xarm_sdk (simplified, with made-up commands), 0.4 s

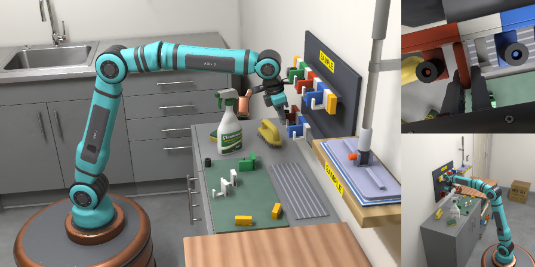R 829 -233 992, 26 -1 -97, -3 -100 0, 9. Base. Camera 384 -1684 1730, 9 88 -46, 99 -12 -5
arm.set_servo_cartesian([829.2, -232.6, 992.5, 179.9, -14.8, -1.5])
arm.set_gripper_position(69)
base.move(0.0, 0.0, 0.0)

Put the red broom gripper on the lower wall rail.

arm.set_servo_cartesian([827.7, -263.5, 992.8, 179.8, -14.9, -1.6])
arm.set_gripper_position(0)
base.move(0.0, -0.2, 0.0)
